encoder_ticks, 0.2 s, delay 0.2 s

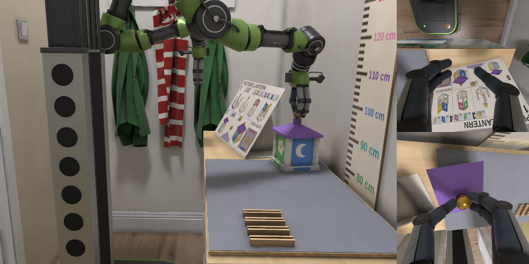R joints -21 32 57 31 -82 101, 607 22 200, 1 -15 -99, 12 -98 15, 19, tips 0 -18 144, 12 17 145, -12 18 146. L joints 4 -30 138 -40 -98 -108, 272 305 280, 1 0 -100, 9 100 0, 41, tips 0 30 145, 12 -28 147, -12 -28 146. Torso joints 795. Base. Camera 277 -1116 395, 0 97 -23, 100 1 1
1807,2409,2693,2399,1118,3202,19,0,-18,144,12,17,145,-12,18,146,2093,1709,3616,1595,937,815,41,0,30,145,12,-28,147,-12,-28,146,795,0,0,2048

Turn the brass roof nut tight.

1789,2354,2776,2238,1328,3723,4,0,5,133,12,-2,138,-12,-3,137,2092,1711,3616,1595,936,814,41,0,29,145,12,-29,147,-12,-28,146,795,0,0,2048
